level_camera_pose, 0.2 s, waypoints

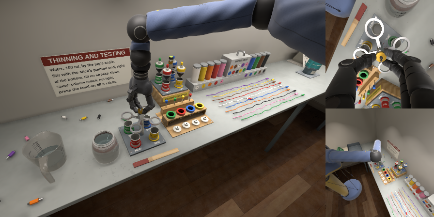R -69 505 601, -1 100 1, -86 -1 51, 15, tips 0 -19 176, 15 20 178, -15 17 177. Base. Camera 695, 4 63 77, 100 -7 0
R483626400499600501414499551015t500500500i500500500m500500500 B500500500

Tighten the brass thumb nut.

R482626400500600501448499585001t500533482i500474488m500475489 B500501501
